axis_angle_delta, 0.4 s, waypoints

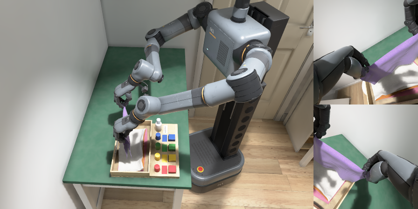R 611 4 190, -1 1 -100, 97 -23 -1, 0, tips 16 46 120, 24 58 124, 6 57 124, -13 52 121. L 659 185 190, -1 -1 -100, -97 24 0, 0, tips 17 -46 120, 25 -59 124, 6 -57 124, -13 -54 121. Base. Camera 758 835 1051, -25 -65 -72, -93 36 0

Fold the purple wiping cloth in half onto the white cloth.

right position: 3.1 -0.1 -0.1; rotation: 0.03 0.07 -1.00 2.7; thumb: 0.5 2.4 -1.3; index: -0.1 -1.8 -0.8; middle: 0.0 -1.0 -0.5; ring: 0.0 0.0 0.0
left position: 3.8 -0.3 -0.1; rotation: 0.09 -0.15 -0.98 2.9; thumb: 0.5 -2.4 -1.3; index: -0.2 1.8 -0.8; middle: 0.0 0.8 -0.4; ring: 0.0 0.0 0.0
base: 0.0 0.0 0.0
